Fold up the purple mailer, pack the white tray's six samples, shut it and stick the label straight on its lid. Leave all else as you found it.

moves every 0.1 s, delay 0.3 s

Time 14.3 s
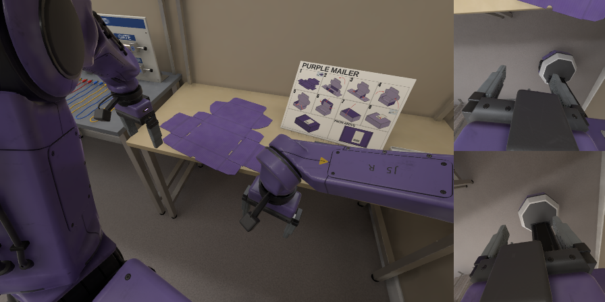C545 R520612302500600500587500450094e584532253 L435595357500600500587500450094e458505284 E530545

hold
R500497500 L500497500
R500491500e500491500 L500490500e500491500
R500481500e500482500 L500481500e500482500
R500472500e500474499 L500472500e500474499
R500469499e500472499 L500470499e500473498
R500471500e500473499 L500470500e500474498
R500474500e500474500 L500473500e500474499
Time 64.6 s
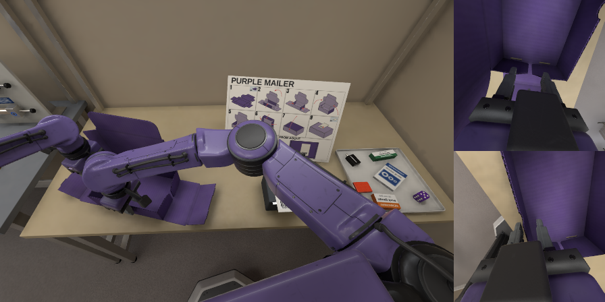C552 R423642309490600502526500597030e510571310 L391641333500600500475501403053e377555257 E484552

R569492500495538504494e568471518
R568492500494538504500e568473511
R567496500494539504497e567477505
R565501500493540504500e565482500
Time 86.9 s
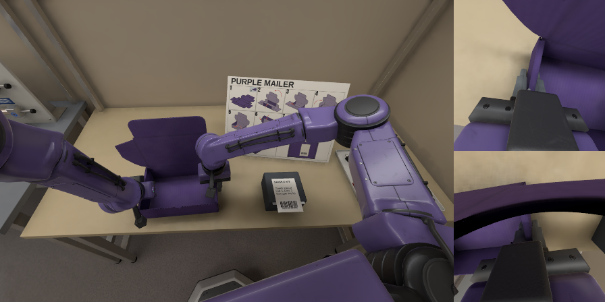C552 R487652328500600499599500514014e565568324 L427655328493586551599500514015e431528276 E484552

L499510500504498501509
hold
hold
R499500501
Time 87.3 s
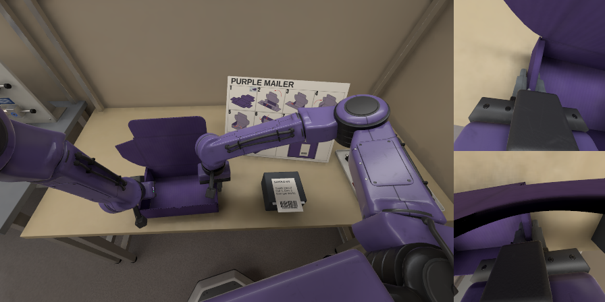C552 R487652328500600499599500514014e565568324 L427655328493586551599500514020e431528276 E484552

Le492510506
Le479511505
Le468512503
Le463514502
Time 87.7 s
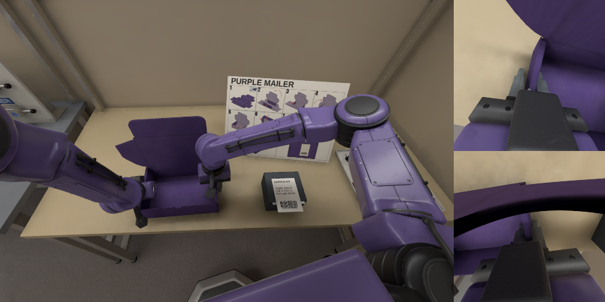C552 R487652328500600499599500514014e565568324 L427655328492585551599500515024e432528276 E484552

L499511499503500501500e460516501
L499511499503499502500e461518501
L495511499502496507500e490514507
L492511499501492513506e523510513
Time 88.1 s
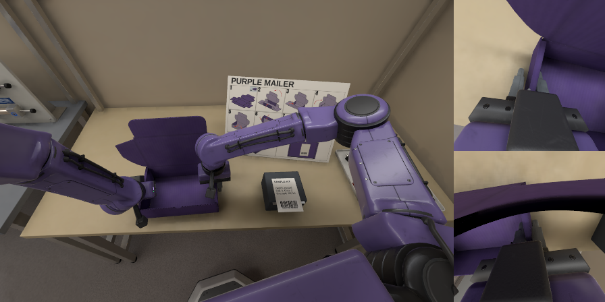C552 R487652328500600499599500514014e565568324 L427655329492585552599500515024e424528275 E484552

L492511499502492513500e533509515
hold
hold
L499510500503498502497
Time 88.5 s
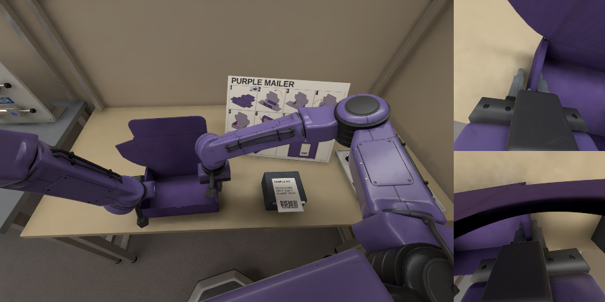C552 R487652328501600500599500514014e565568324 L426655328486585550598506519030e421529276 E484552

L501503501504501498500
L504494501504504493500
L504492501505503493497
L502493501504502496500
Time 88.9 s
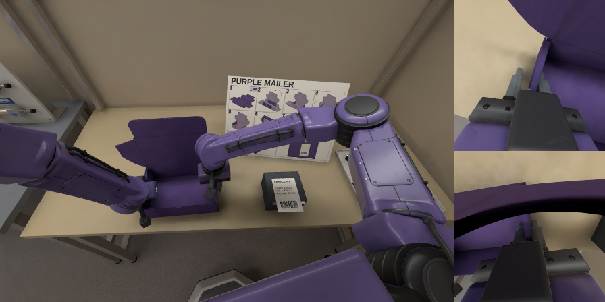C552 R487652328500600500599500514014e565568324 L425655328480585549597510521031e424529276 E484552

hold
hold
hold
hold
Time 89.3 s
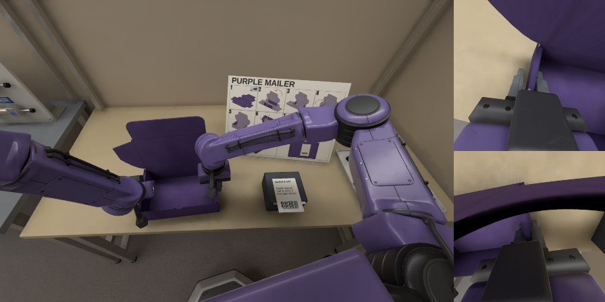C552 R487652327500600500599500515014e566568324 L427653328489584552598503517025e418528273 E484552

L500501500
hold
hold
hold
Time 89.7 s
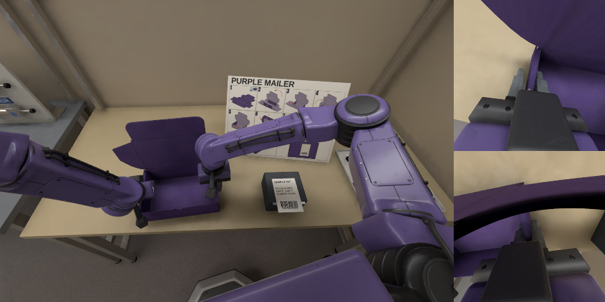C552 R487652327500600500599500515014e565568324 L427653328488584553598503517025e417528273 E484552

hold
hold
hold
R501500499
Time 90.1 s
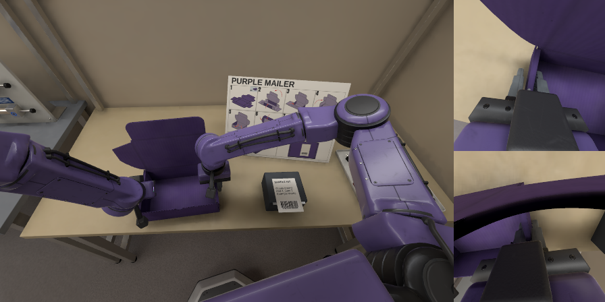C552 R487652327500600500599500515014e566568324 L427653328488584553598503517025e417528273 E484552

hold
hold
hold
R501500500500499500512
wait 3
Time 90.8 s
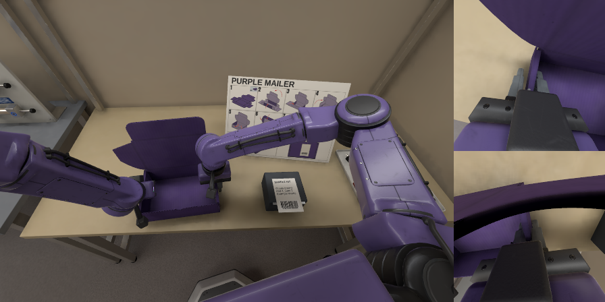C552 R487652327500600500599500515014e566568324 L427653328488584553598503517025e417528273 E484552

R499498500 L500498498499500500500
R499479500500501500500 L502486486491502498500
R498459500 L505471472483503495500
R499458500e505478497 L505470473483503494500e547460473
L504481483e538477484
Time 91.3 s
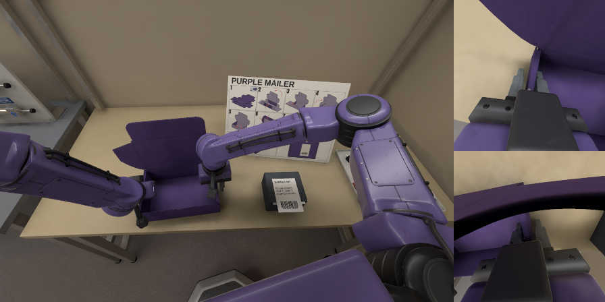C552 R487652327500600500599500515026e566568324 L427653328488584553598503517025e417528273 E484552

Le523494496
hold
R499501502 Le511500501
hold
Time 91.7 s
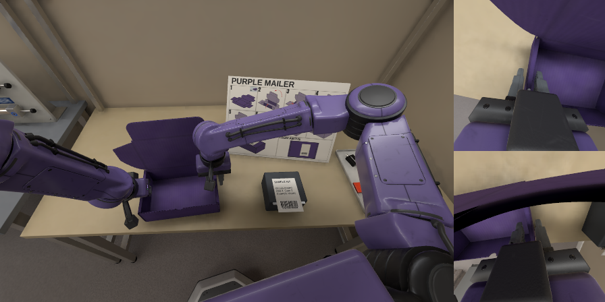C552 R487640328500600500599500515026e567561324 L428644321494592539599500514025e429517266 E484552

Le510500501
R508494500501502500500 L500490495496500499500
R521482502501505500500 L497473487486500498500e500482478
R539476503500508500520 L487461477479500497500e489475467
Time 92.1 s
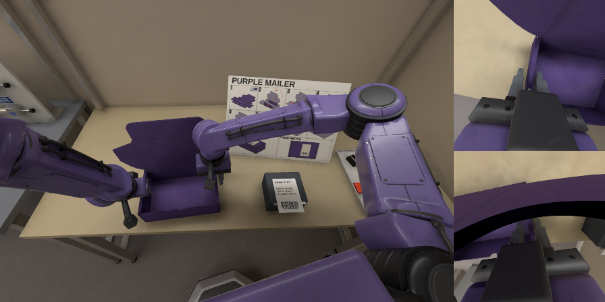C552 R487640327500600499599500515026e568561323 L428644320495592538599500514025e434516265 E484552

R555480503500511500500 L471462469480500498500
R564491503500512500540e561500475 L457472464484500498506
R567498506500513500528e561507470 L448481464487500498500
R567501509499513499522e561510465 L445485464487500498504
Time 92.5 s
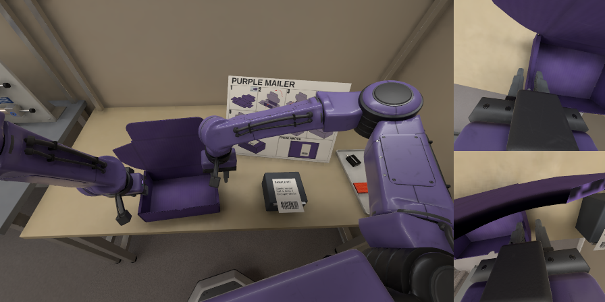C553 R493635328500600500600500510028e574558321 L427638316496596526599500514025e434512259 E484552

R568501511499513499500e555511461 L444486465488500498500
R568500512499513499500e549513459 L454487469490500499505
R568500513500513499500e544516457 L471491480494500499500
R568500514500513499500
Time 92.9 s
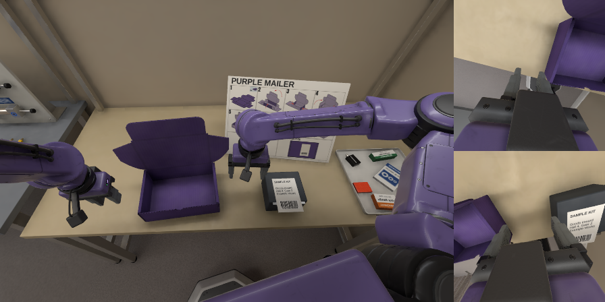C552 R515633330499600501600501495090e595560311 L411629304499600509599500514035e423507250 E484552

R569502514500513499500
R569502513500513499500
R569503509500513499500
R569503506500513499500
